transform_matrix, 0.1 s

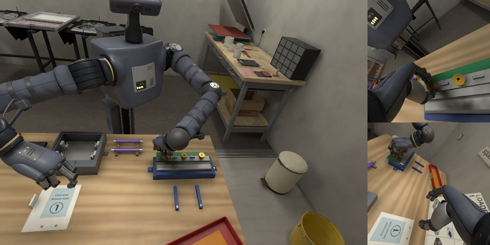R 327 -463 200, 0 0 -100, 80 60 0, 62, tips 15 8 125, 24 86 125, 6 86 125, -10 40 66, -22 39 60. L 379 -96 66, -1 -1 -100, 92 -39 -1, 21, tips 16 -29 124, 23 -65 125, 6 -63 125, -10 -43 56, -22 -42 51. Base. Camera 733 -495 670, -46 64 -61, 74 66 13
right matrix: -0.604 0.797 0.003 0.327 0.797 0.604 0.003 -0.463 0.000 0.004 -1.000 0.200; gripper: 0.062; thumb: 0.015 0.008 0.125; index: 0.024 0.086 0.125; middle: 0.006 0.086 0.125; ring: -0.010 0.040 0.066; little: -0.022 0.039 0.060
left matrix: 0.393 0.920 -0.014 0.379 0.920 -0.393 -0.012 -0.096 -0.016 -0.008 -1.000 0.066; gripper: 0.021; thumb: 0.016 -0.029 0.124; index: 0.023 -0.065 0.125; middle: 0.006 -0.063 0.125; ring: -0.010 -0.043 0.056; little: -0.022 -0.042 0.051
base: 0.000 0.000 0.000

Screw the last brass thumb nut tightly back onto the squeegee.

right matrix: -0.604 0.797 0.004 0.326 0.797 0.604 0.003 -0.463 0.000 0.005 -1.000 0.200; gripper: 0.063; ring: -0.010 0.040 0.065; little: -0.021 0.039 0.060
left matrix: 0.773 0.634 -0.007 0.379 0.634 -0.773 0.001 -0.095 -0.004 -0.005 -1.000 0.066; gripper: 0.005; thumb: 0.015 -0.038 0.122; index: 0.023 -0.060 0.124; middle: 0.007 -0.061 0.124; ring: -0.011 -0.042 0.056
